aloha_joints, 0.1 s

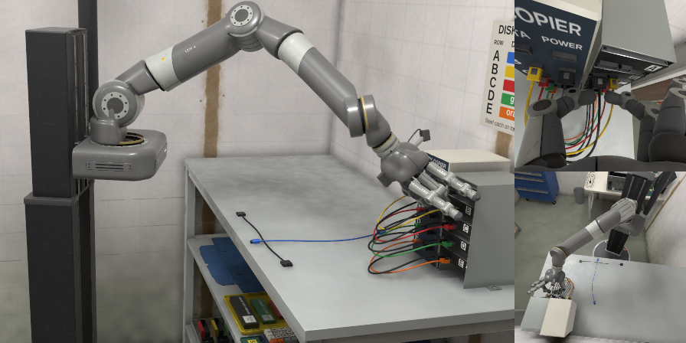R joints -3 53 -41 81 79 46 -27, 845 -242 175, 69 1 -72, 28 -92 25, 12, tips 0 -19 158, 30 120 161, 0 17 160, -30 123 158. Torso joints 774. Base. Camera 432 -1663 613, 0 97 -26, 100 2 5
[-0.054, 0.931, -0.718, 1.421, 1.381, 0.801, -0.476, 0.08, 0.000, -0.019, 0.158, 0.030, 0.120, 0.161, 0.000, 0.017, 0.160, -0.030, 0.123, 0.158, 0.774, 0.000, 0.000, 0.000]

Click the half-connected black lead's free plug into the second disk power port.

[-0.050, 0.932, -0.708, 1.429, 1.408, 0.789, -0.503, 0.03, 0.000, -0.016, 0.155, 0.030, 0.123, 0.158, 0.000, 0.009, 0.156, -0.030, 0.123, 0.157, 0.773, 0.000, 0.000, 0.000]
